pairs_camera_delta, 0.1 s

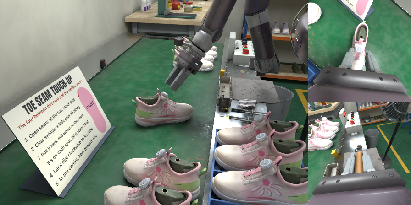R 452 -155 1169, 25 -4 97, 97 10 -24, 22. L 63 -65 960, -58 79 20, -31 -44 84, 37. Base. Camera 512, 0 -89 -46

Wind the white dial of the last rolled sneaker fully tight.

R: position x=+0 y=+0 z=+0 rotation rx=+0.1 ry=+0.0 rz=+0.0 grip=-10 | L: position x=+0 y=+0 z=+0 | base forward=+0 left=+0 turn_left=+0.0
